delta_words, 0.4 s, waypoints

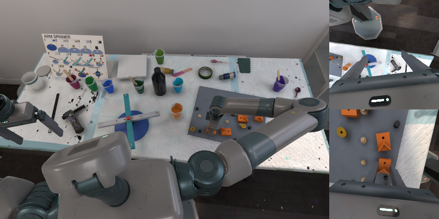R 191 1061 492, 0 100 0, -29 0 -96, 41. L -472 613 278, 0 100 0, -98 0 -18, 128. Base. Camera 1098, -6 86 51, 100 7 0

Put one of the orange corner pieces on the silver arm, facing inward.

R left 27 up 92 away 8 ccw 4 close 40 L right 0 tipaway 0 B500500500
